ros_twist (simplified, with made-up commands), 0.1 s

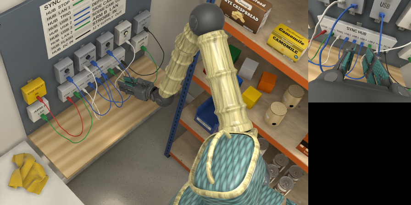R 741 -390 213, 91 6 -40, 5 -100 -5, 29. Base. Camera 41 466 1696, 30 -48 -82, -76 -65 11

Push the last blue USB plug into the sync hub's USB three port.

twist: {linear: {x: -0.194, y: 0.015, z: 0.049}, angular: {x: 0.00, y: 0.00, z: 0.00}}
gripper: {position: 0.050}
cmd_vel: {linear: {x: 0.000, y: 0.000}, angular: {z: 0.00}}
